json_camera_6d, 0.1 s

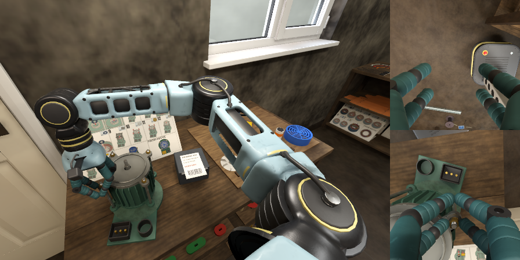R -248 149 440, 6 88 48, -93 23 -30, 0, tips 19 -7 132, 19 7 132, -19 13 131, -19 -15 131. L -451 402 23, 0 79 61, 65 -46 60, 56, tips 19 36 131, 19 -36 131, -19 -37 131, -19 36 131. Base. Head -49 37. Camera 575, 0 -79 -61
{"right": {"position": [-0.248, 0.149, 0.440], "rotation": [0.371, 0.425, -0.826, -0.927, 0.227, -0.299], "gripper": 0.000, "thumb": [0.019, -0.007, 0.132], "index": [0.019, 0.007, 0.132], "middle": [-0.019, 0.013, 0.131], "ring": [-0.019, -0.015, 0.131]}, "left": {"position": [-0.451, 0.402, 0.023], "rotation": [-0.760, -0.399, 0.512, 0.649, -0.465, 0.602], "gripper": 0.056, "thumb": [0.019, 0.036, 0.131], "index": [0.019, -0.036, 0.131], "middle": [-0.019, -0.037, 0.131], "ring": [-0.019, 0.036, 0.131]}, "base": [0.000, 0.000, 0.000], "head": [-0.861, 0.654]}

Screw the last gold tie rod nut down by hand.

{"right": {"position": [-0.250, 0.149, 0.440], "rotation": [0.269, 0.438, -0.858, -0.962, 0.163, -0.218], "gripper": 0.000, "thumb": [0.019, 0.000, 0.127], "index": [0.019, -0.006, 0.125], "middle": [-0.019, -0.002, 0.125], "ring": [-0.019, -0.001, 0.126]}, "left": {"position": [-0.451, 0.402, 0.023], "rotation": [-0.760, -0.400, 0.512, 0.649, -0.465, 0.602], "gripper": 0.056, "thumb": [0.019, 0.036, 0.131], "index": [0.019, -0.037, 0.131], "middle": [-0.019, -0.037, 0.131], "ring": [-0.019, 0.036, 0.131]}, "base": [0.000, 0.000, 0.000], "head": [-0.860, 0.654]}
